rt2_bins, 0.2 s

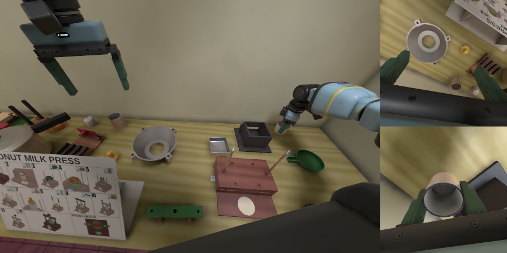R 549 -594 90, 1 -1 -100, -69 72 -1, 54. L 510 139 424, 0 0 -100, 0 100 0, 110. Base. Head -12 45. Camera 186 -17 572, 69 -15 -71, -21 -98 0

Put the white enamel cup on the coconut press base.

0 123 141 165 128 128 128 144 128 128 128 128 128 128 0 128 128 128 128 128
